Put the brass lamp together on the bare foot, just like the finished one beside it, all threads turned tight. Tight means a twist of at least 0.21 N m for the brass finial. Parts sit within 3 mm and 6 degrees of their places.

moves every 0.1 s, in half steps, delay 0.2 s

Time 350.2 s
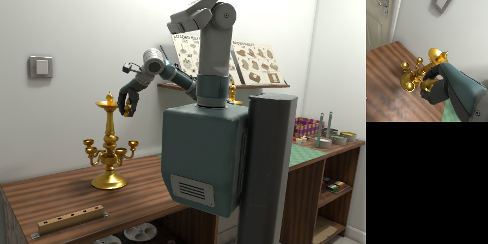C512 R453549528499600500423499563022t516530624i524567625m506567625r490542556l478542551e539540545

R459438583501488502500e469474496
R444452574501488502500
R433468560501488502500
R438482531501490502500
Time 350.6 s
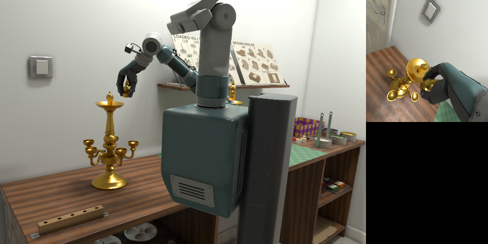C512 R448534546499600499418500557022t516530624i524567625m506567625r490542556l478542551e534534544

R456490502
R477494487
R491496489
R499498493503500500500
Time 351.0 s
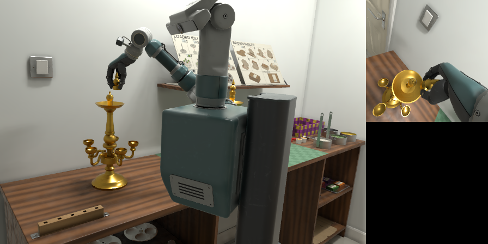C512 R436529555499600498414500551022t516530624i524567625m506567625r490542556l478542551e523531543

hold
R499500496
hold
hold
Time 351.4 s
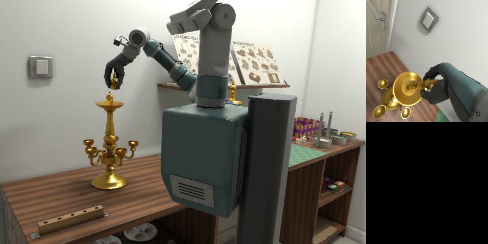C512 R435529554498600499414499551022t516530624i524567625m506567625r490542556l478542551e522531542

hold
hold
R502496493
hold
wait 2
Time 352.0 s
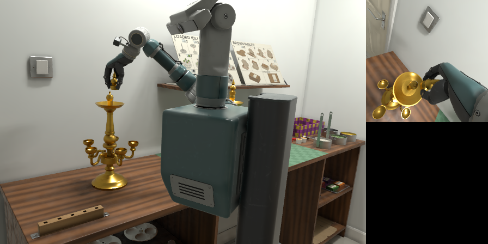C512 R434529553498600499414499551022t516530624i524567625m506567625r490542556l478542551e522531542

R493498485
R487500474
R485500471
R489500476
